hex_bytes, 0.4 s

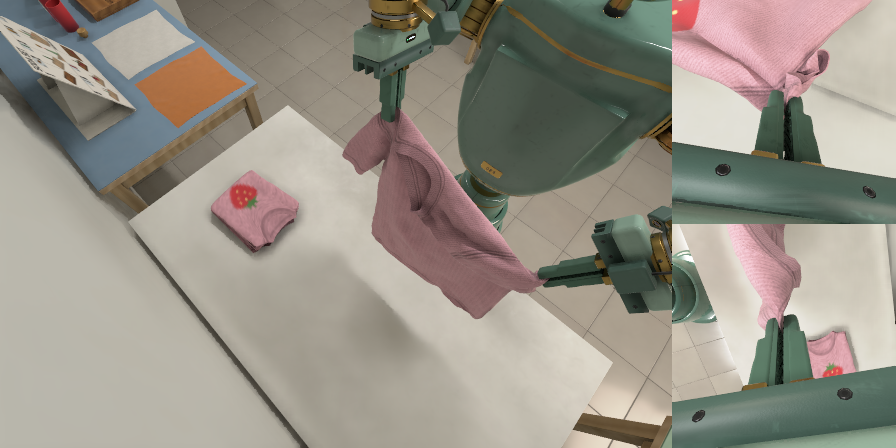R 76 379 362, 5 95 -30, -73 -17 -66, 3. L 306 475 130, -62 78 5, 46 41 -79, 4. Base. Camera 948, -2 91 42, 100 2 0

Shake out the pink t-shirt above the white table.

9AB7B67557EB7E17F5F7795290DAC16C5794626FE9800800800
